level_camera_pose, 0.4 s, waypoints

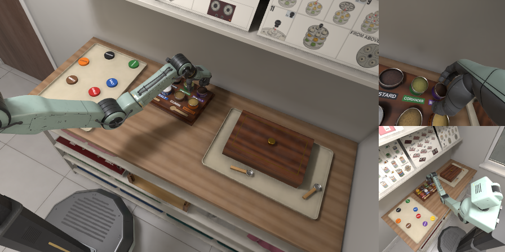R 88 983 895, 0 100 1, 77 -1 63, 62, tips 19 15 148, 31 96 150, 8 97 150, -13 48 76. Base. Camera 1075, 4 83 55, 100 -5 0
R522746474500600501577499563062t500500500i500500500m500500500r500500500 B500500500

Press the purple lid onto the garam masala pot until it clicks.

R481746467500600501574500567064r500500503
